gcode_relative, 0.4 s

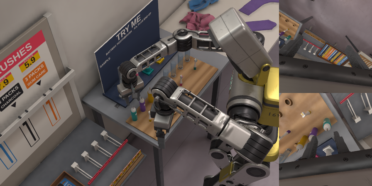R 536 7 150, 0 0 -100, 72 70 0, 43. L 292 341 476, 0 0 -100, 0 100 0, 110. Base. Camera 114 1000 1514, 23 -59 -77, -96 -27 -8

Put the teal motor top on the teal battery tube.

T1 G91 G1 X0.2 Y6.1 Z-8.1 A0.1 B-0.1 C-0.3 S42.7
